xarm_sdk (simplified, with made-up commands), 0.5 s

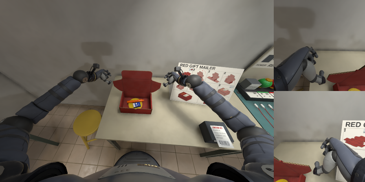R 614 -196 950, 23 60 -77, 95 -31 3, 33, tips 15 14 110, 15 80 111, 6 44 74, -10 40 66, -21 39 59. L 637 193 950, 15 -62 -77, -98 -20 -3, 33, tips 15 -14 109, 15 -80 111, 6 -44 74, -10 -40 66, -22 -39 60. Base. Head 0 50. Camera 127 0 1417, 64 0 -77, 0 -100 0
right.set_servo_cartesian([614.4, -196.3, 949.6, 177.5, -39.7, 73.3])
right.set_gripper_position(296)
right.move_thumb(15.3, 13.5, 109.6)
right.move_index(15.2, 80.2, 110.5)
right.move_middle(6.2, 43.7, 73.9)
right.move_ring(-9.9, 40.3, 66.1)
right.move_little(-21.5, 39.0, 59.4)
left.set_servo_cartesian([637.0, 192.7, 950.3, -177.6, -39.6, -79.9])
left.set_gripper_position(294)
left.move_thumb(15.3, -13.6, 109.5)
left.move_index(15.2, -80.2, 110.5)
left.move_middle(6.2, -43.5, 74.4)
left.move_ring(-10.0, -40.2, 66.0)
left.move_little(-21.6, -38.9, 59.7)
base.move(0.0, 0.0, 0.0)
head.move(0.1, 50.1)

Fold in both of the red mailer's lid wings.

right.set_servo_cartesian([611.6, -180.0, 953.2, 178.1, -39.6, 72.9])
right.set_gripper_position(298)
right.move_thumb(15.2, 13.1, 110.2)
right.move_index(15.2, 80.7, 111.3)
right.move_middle(6.2, 43.8, 74.0)
right.move_ring(-9.9, 40.4, 65.8)
right.move_little(-21.1, 39.3, 59.2)
left.set_servo_cartesian([632.6, 175.9, 952.9, -178.2, -39.6, -79.5])
left.set_gripper_position(297)
left.move_thumb(15.2, -13.3, 109.5)
left.move_index(15.2, -80.3, 110.7)
left.move_middle(6.2, -43.5, 74.5)
left.move_ring(-10.1, -40.4, 65.8)
left.move_little(-21.2, -39.1, 59.7)
base.move(-0.1, 0.0, 0.0)
head.move(0.2, 50.0)
